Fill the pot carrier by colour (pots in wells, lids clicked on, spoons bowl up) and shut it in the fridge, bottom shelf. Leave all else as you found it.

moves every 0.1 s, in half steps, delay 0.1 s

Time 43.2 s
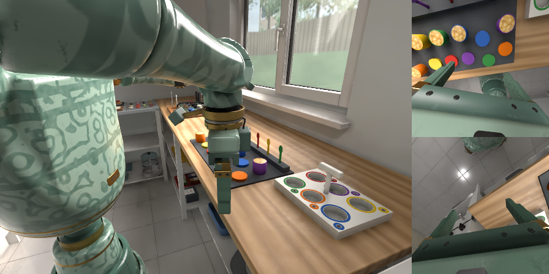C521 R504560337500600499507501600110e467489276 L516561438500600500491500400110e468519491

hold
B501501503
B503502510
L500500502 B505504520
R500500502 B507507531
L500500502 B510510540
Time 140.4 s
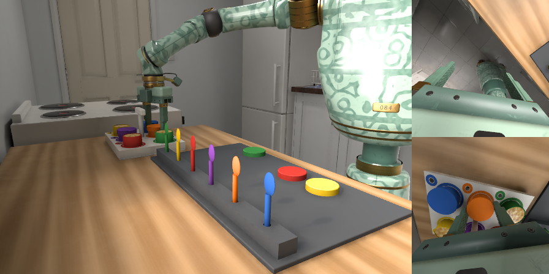C513 R461548470499600500580501440057e505463520 L631515330500600500416500554110e700473348

hold
hold
R502516502
R502510500
R502506500
R502500500500500498510
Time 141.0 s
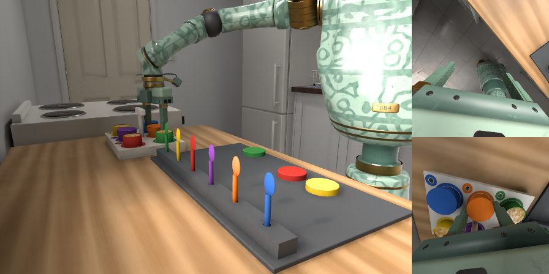C513 R461549470500600500580500440057e505463520 L630515330500600500416500554110e700473348

R500500500500500500508
hold
hold
R502496502
R502486502
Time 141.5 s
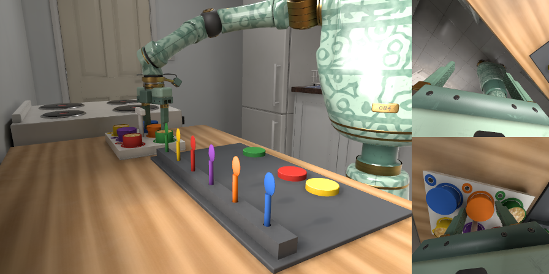C513 R461549470500600500580501440065e505463520 L630515330500600500416500554110e700473348

R502470498
R511452494
R522444489500500498507
R527458486500498498500
R529478482500494500500
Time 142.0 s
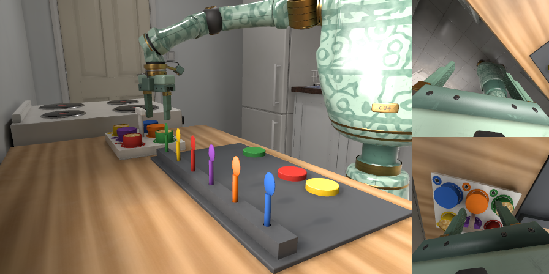C513 R465538468500600500580500440072e507460524 L630515330500600500416500554110e700473348

R536494479500488500500
R547502473500482498500
R565510464500478498500
R578514454500476500500
R587516449500476500500
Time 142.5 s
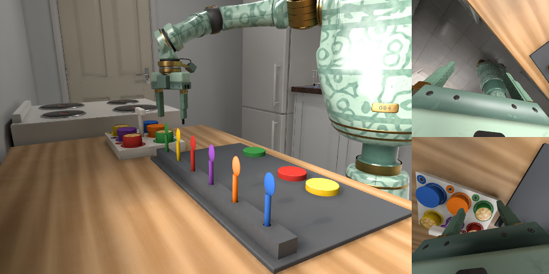C513 R480539460500600500589500454072e507461524 L630515330500600500416500554110e700473348

R589518450500476500500
R589518450500476498500
R589518450498476498500
R589518450498476498500e482514459
R589518450500476500500
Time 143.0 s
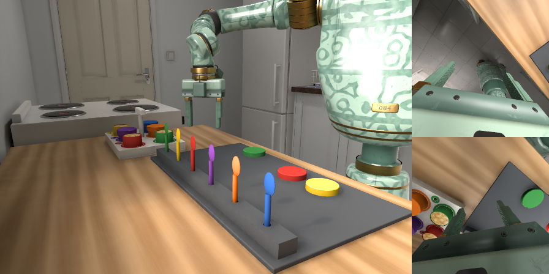C513 R504544447500600500597500475072e504465516 L630515330500600500416500554110e700473348

R588516447500476500500
R587518451500476498500
R583516453500478498500
R576514458500480500500
R556510469500484500500
